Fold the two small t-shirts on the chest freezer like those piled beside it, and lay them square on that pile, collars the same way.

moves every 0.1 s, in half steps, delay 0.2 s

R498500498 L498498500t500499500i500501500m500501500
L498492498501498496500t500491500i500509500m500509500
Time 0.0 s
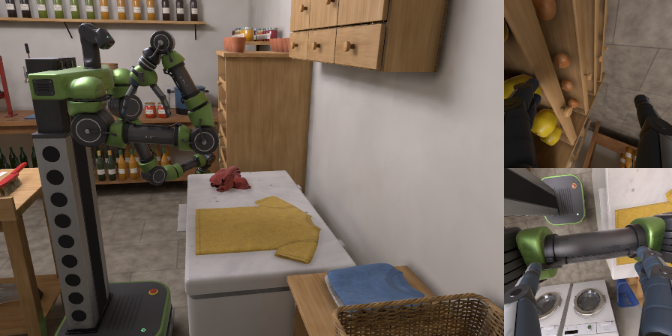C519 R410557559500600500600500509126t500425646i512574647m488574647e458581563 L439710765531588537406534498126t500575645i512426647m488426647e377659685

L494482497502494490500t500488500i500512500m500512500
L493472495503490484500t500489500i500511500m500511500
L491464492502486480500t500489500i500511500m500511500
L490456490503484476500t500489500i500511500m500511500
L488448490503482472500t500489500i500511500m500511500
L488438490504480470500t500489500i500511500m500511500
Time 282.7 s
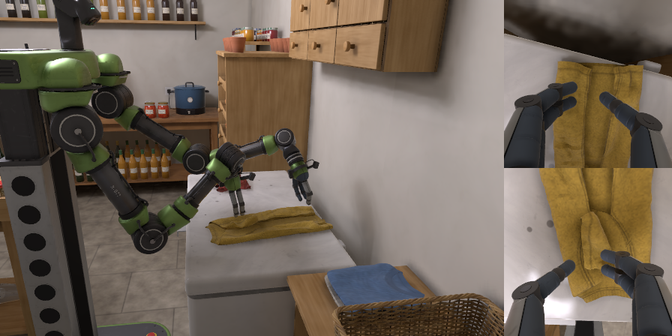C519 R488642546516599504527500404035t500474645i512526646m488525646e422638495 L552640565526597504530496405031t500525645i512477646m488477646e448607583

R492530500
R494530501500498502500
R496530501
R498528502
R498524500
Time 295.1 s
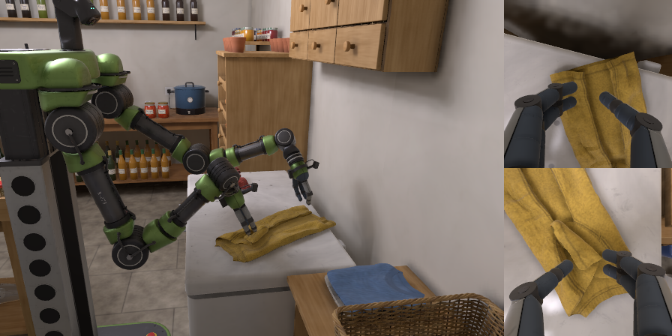C519 R498642515541591505526494404041t500470645i512528647m488528646e413643482 L552640565526597504530496405031t500525645i512477646m488477646e448607583

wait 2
R498492502e506492501 L498490502e502490502
R498476502e506476501 L498474502e502476502
R498456502e508460502 L498456502e504458501
R498440500500500500500e510448502 L496440499e504446501
R498436500e510444502 L496436499e504442501
R498438500e508444502 L496438499e504440501
R498450500e500446500 L498448500e502442500
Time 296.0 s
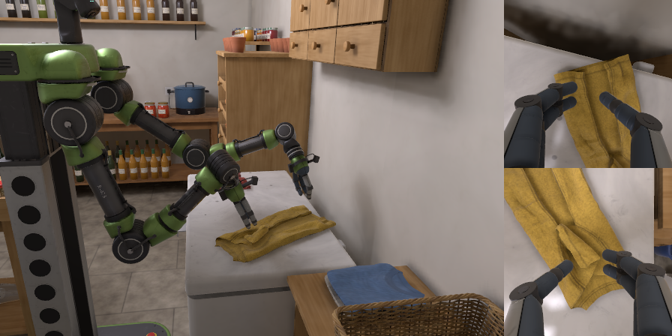C519 R498633515541591505526494404041t500470645i512528647m488528646e414636482 L552631565526597504530496405031t500525645i512477646m488477646e448599583

R498466500e494456499 L498466500e500454502
hold
L498494502
R498498502
hold
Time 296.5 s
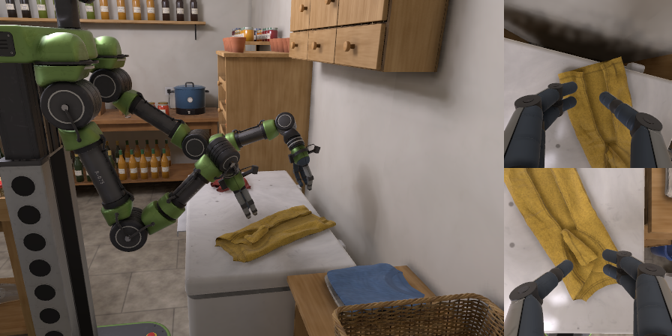C519 R498627515541591505526494404041t500470645i512528647m488528646e413628482 L552625565526596504530496405031t500525645i512477646m488477646e448592583

hold
hold
R499502504500500502500t500505500i500494500m500496500 L491502492498498502500t500506500i500494500m500494500
R501508506499498504500 L485506483t500509500i500490500m500490500
R502514511499498506500t500505500m500496500 L481512474499496506500
R502518513500498508500t500504500i500497500m500496500 L479516472499494506500t500505500
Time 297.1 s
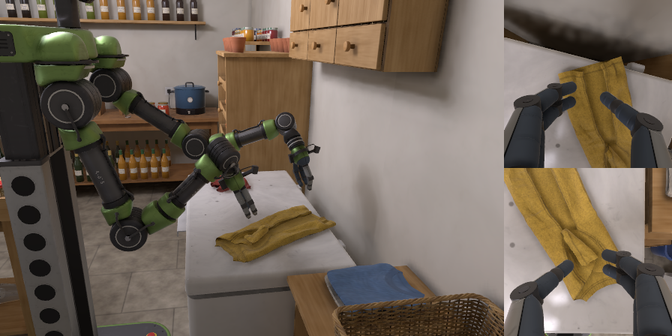C519 R499627515540592505526494404034t500474645i512524647m488526646e413628482 L551625564525597503530495405039t500529646i512473646m488473647e448592583

R501520515500498508500t500503499i500497499m500498500 L477520469498492508500
R501522515500496510500t500511496i500491497m500492498 L476524467498492508500
R503524515498496510500t500503499i500497499m500499500 L474526465498492510500
R503526515498496510500t500507498i500494499m500494499 L474530465498490510500
R503528515500496510500t500495502i500504501m500502501 L476532467498490510500
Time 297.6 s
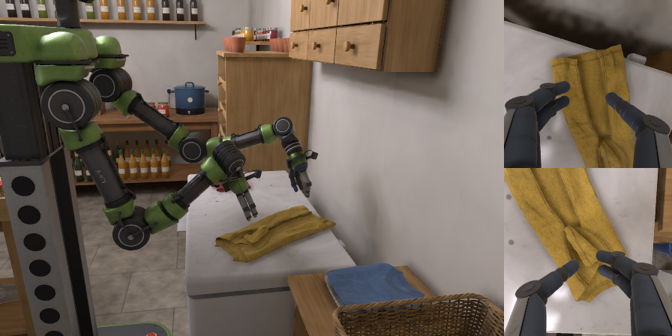C519 R499632518534594506529496404018t500483643i512517645m488519645e415627483 L547630558520598503535496406050t500534645i512467646m488467646e446595580

R503530515500496512500i500504501 L476534467498490510500
R502530513500496512500 L479536472498490512500
R502532511500496512500t500498501 L481540474498488512500
R502532509500496512500 L484542479498488512500
R503532507500496512500 L485542481498488512500
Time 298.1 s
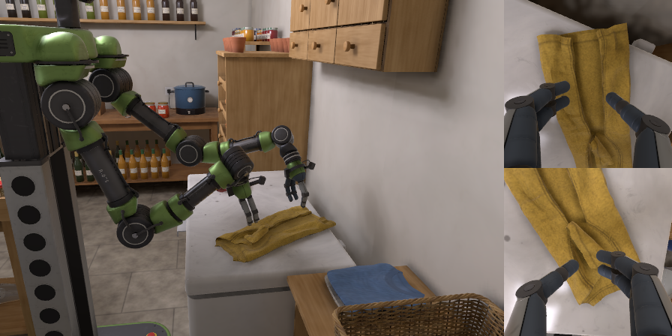C519 R500638521526596506531497405025t500478645i512520646m488521646e417626484 L543637552513599503541498409050t500534645i512467646m488467646e444597577

R501532504498496510500 L488540488498490510500
R499530504498496508500 L491540492498490510500
R498530502 L495538495
R498528502 L496538497499496506500
R498526500 L498536500
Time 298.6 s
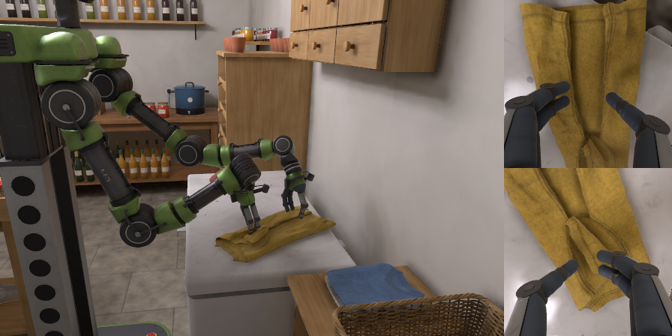C519 R500645522519598506534499406026t500478645i512520646m488521646e419626484 L541646548504600502549500413050t500534645i512467646m488467646e444596575

R498524500 L498534500
R498522500 L498530502
R498518502 L498526502
hold
L498508500
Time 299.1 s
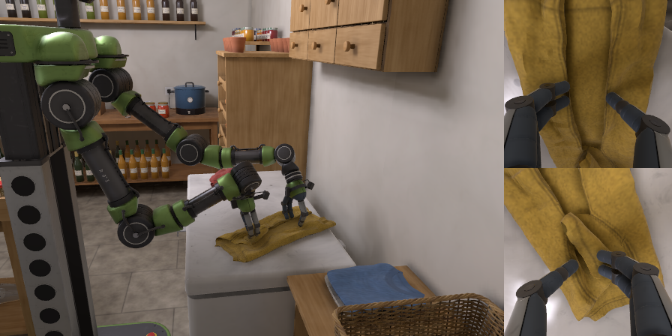C519 R500650522518598506534499406026t500478645i512520646m488521646e417626484 L541653548502600502549501413050t500534645i512467646m488467646e445595575

hold
R498500500
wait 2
R498502500
R498504502
R498504502 Lt500501500
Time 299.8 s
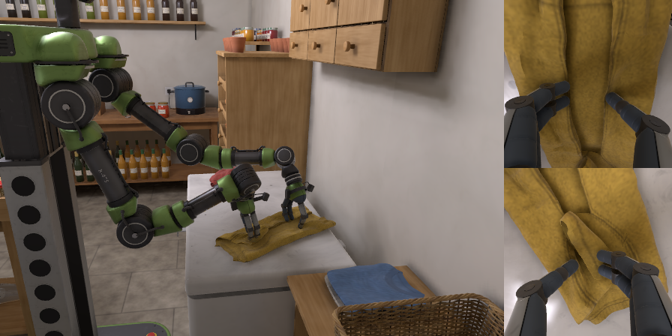C519 R500651522518598506534499406026t500478645i512520646m488521646e417627484 L541655548502600502549501413049t500534645i512467646m488467646e445595575

hold
hold
hold
R501500496t500505500i500496500m500496500
R502498492
R502498488t500505500m500496500 Lm500499501
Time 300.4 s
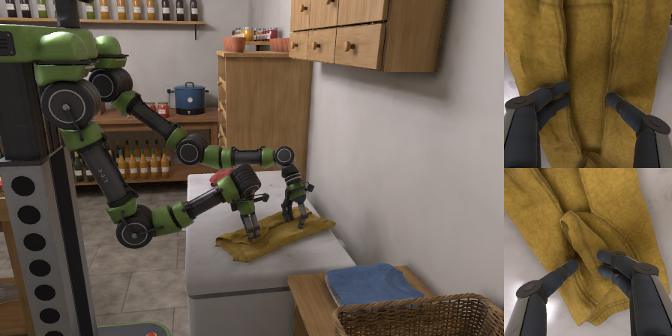C519 R500652522518598506534499406026t500478645i512520646m488521646e417627484 L541655548502600502549501413050t500534645i512467646m488467646e445595575

R502498490t500505500i500496500m500496500
R502498492t500505500i500496500m500496500
Rt500505500i500496500m500496500
Rt500505500i500496500m500496500
R498496500t500505500i500496500m500496500
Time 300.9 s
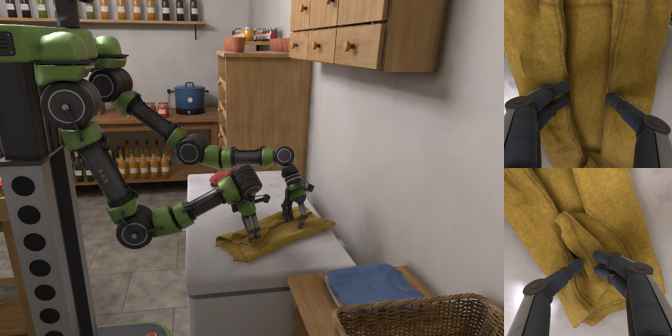C519 R501652520518598506534499406012t500486645i512514646m488515646e417627484 L541655548502600502549501413050t500534645i512467646m488467647e445595575

Rt500505500i500496500m500496500
Rt500505500i500496500m500496500 Lm500500499
Rt500505500i500496500m500496500
Rt500505500i500496500m500496500
Rt500505500i500496500m500495500
